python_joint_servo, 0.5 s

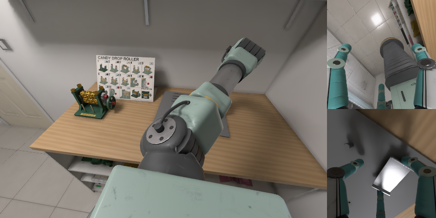R joints 63 125 -134 61 -46 58 -17, -172 -758 38, 0 0 -100, 5 100 0, 100, tips 0 -54 147, 53 27 146, -54 27 147. L joints 129 10 -94 75 -99 128 -68, 452 11 433, 0 0 -100, 0 -100 0, 142, tips 0 82 147, 71 -41 147, -71 -41 147. Torso joints 402. Base. Head -80 42. Camera 37 -85 584, 13 -73 -67, -98 -18 0
right.servo_j([1.101, 2.184, -2.331, 1.064, -0.804, 1.010, -0.300])
right.gripper.move(0.100)
right.move_thumb(0.000, -0.054, 0.147)
right.move_index(0.053, 0.027, 0.146)
right.move_middle(-0.054, 0.027, 0.147)
left.servo_j([2.246, 0.179, -1.638, 1.313, -1.736, 2.238, -1.189])
left.gripper.move(0.142)
left.move_thumb(0.000, 0.082, 0.147)
left.move_index(0.071, -0.041, 0.147)
left.move_middle(-0.071, -0.041, 0.147)
torso.move(0.402)
base.move(0.000, 0.000, 0.000)
head.move(-1.394, 0.734)

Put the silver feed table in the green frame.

right.servo_j([1.093, 2.187, -2.323, 1.065, -0.803, 1.012, -0.301])
right.gripper.move(0.085)
right.move_index(0.037, 0.022, 0.146)
right.move_middle(-0.038, 0.022, 0.147)
left.servo_j([2.246, 0.180, -1.638, 1.313, -1.736, 2.238, -1.190])
head.move(-1.392, 0.734)
